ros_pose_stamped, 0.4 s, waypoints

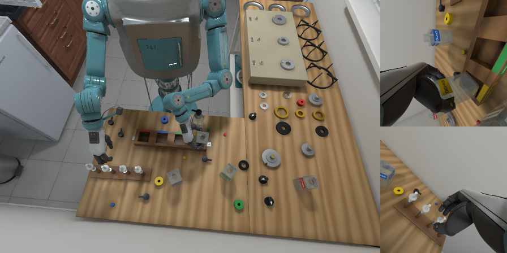R 606 -214 192, 0 0 -100, 99 -10 0, 30, tips 15 24 124, 24 69 125, 6 69 125. L 544 156 107, 2 70 -72, -97 18 14, 46, tips 13 -14 124, 24 -75 125, 6 -75 125. Base. Camera 848 79 893, -43 4 -90, 8 100 1
right_pose: {position: {x: 0.6060, y: -0.2142, z: 0.1916}, orientation: {x: 0.742, y: 0.670, z: -0.001, w: 0.001}}
right_gripper: {position: 0.0298}
right_thumb: {thumb_x: 0.0152, thumb_y: 0.0243, thumb_z: 0.1244}
right_index: {index_x: 0.0237, index_y: 0.0692, index_z: 0.1253}
right_middle: {middle_x: 0.0062, middle_y: 0.0690, middle_z: 0.1249}
left_pose: {position: {x: 0.5436, y: 0.1563, z: 0.1069}, orientation: {x: -0.573, y: 0.727, z: 0.288, w: 0.244}}
left_gripper: {position: 0.0460}
left_thumb: {thumb_x: 0.0129, thumb_y: -0.0138, thumb_z: 0.1243}
left_index: {index_x: 0.0240, index_y: -0.0745, index_z: 0.1250}
left_middle: {middle_x: 0.0061, middle_y: -0.0752, middle_z: 0.1253}
base: {forward: 0.0000, left: 0.0000, turn_left: 0.000}

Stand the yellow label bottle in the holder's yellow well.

right_pose: {position: {x: 0.6063, y: -0.2141, z: 0.1913}, orientation: {x: 0.742, y: 0.670, z: -0.001, w: 0.001}}
right_gripper: {position: 0.0301}
right_thumb: {thumb_x: 0.0152, thumb_y: 0.0240, thumb_z: 0.1244}
right_index: {index_x: 0.0238, index_y: 0.0688, index_z: 0.1253}
right_middle: {middle_x: 0.0062, middle_y: 0.0687, middle_z: 0.1251}
left_pose: {position: {x: 0.5362, y: 0.1504, z: 0.0935}, orientation: {x: -0.578, y: 0.705, z: 0.285, w: 0.295}}
left_gripper: {position: 0.0313}
left_thumb: {thumb_x: 0.0168, thumb_y: -0.0420, thumb_z: 0.1184}
left_index: {index_x: 0.0227, index_y: -0.0615, index_z: 0.1224}
left_middle: {middle_x: 0.0054, middle_y: -0.0604, middle_z: 0.1210}
